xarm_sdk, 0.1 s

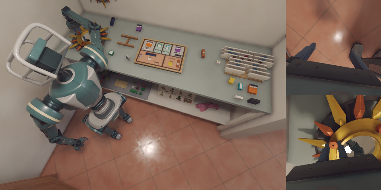R 570 -466 872, 1 0 -100, -64 -77 -1, 26. L 95 375 295, -1 1 -100, 0 -100 -1, 110. Base. Camera -559 97 1796, 25 -32 -91, -85 -53 -5
right.set_servo_cartesian([569.9, -466.2, 872.1, -179.5, -0.4, -40.0])
right.set_gripper_position(199)
left.set_servo_cartesian([95.3, 375.0, 294.6, -179.4, 0.5, 0.1])
left.set_gripper_position(850)
base.move(0.0, 0.0, 0.0)

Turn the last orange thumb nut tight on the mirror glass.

right.set_servo_cartesian([568.1, -467.3, 872.1, -179.9, -0.2, -60.0])
right.set_gripper_position(112)
left.set_servo_cartesian([95.5, 374.8, 294.7, -179.4, 0.4, 0.1])
